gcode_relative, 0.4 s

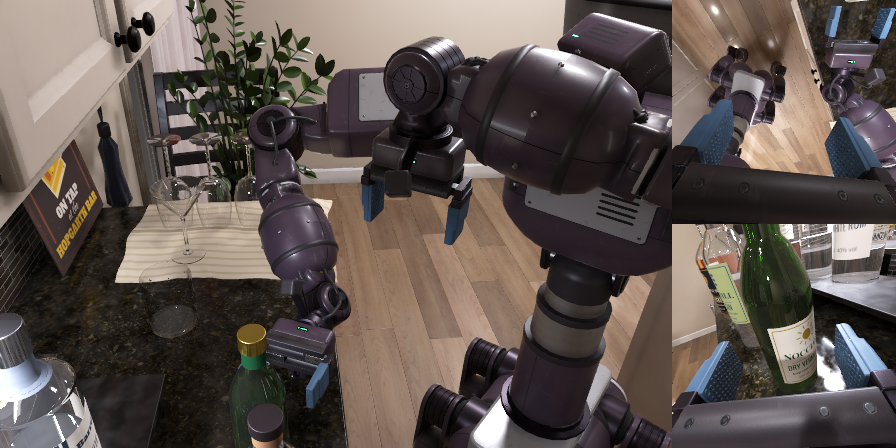R 644 -221 108, 94 33 0, 33 -94 -1, 94. L 513 -104 366, 0 0 -100, 18 -98 0, 94. Camera 1017 197 710, -65 -55 -52, -65 76 0

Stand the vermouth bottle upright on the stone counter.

T1 G91 G1 X-45.0 Y-16.3 Z43.8
T2 G91 G1 X-0.1 Y-0.1 Z0.0
